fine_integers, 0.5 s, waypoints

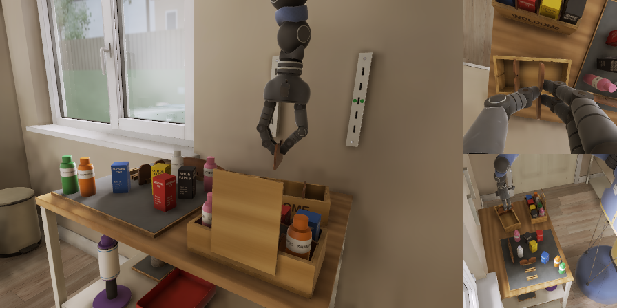R 799 -315 166, -1 4 -100, -19 98 4, 0, tips 0 -11 175, 15 11 177, -15 10 177. Base. Camera 177 -525 300, 85 48 -24, 50 -87 4
79909,-31505,16647,2939,-31168,-663,0,0,-1076,17526,1517,1057,17727,-1517,1019,17692,0,0,0

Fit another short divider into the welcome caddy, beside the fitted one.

80130,-33162,12373,3089,-31182,-553,0,0,1023,16398,1517,-673,16956,-1517,-636,16953,3,3,-1
